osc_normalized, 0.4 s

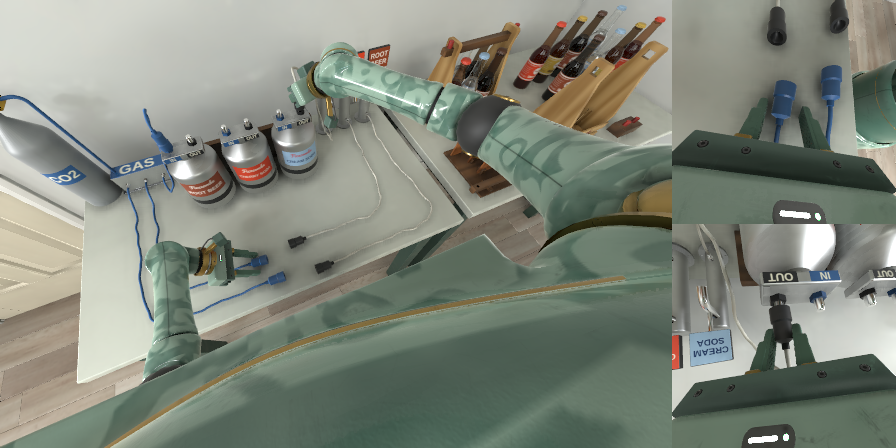R 692 -170 270, 73 25 -64, -32 95 0, 23. L 395 104 16, -7 -68 -73, -99 11 0, 44. Base. Camera 99 -25 692, 42 -18 -89, -39 -92 0

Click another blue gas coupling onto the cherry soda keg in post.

[0.000, 0.002, -0.064, -0.004, 0.009, 0.000, 0.75, 0.001, -0.004, -0.003, 0.000, 0.000, 0.000, 0.88, 0.000, 0.000, 0.000]
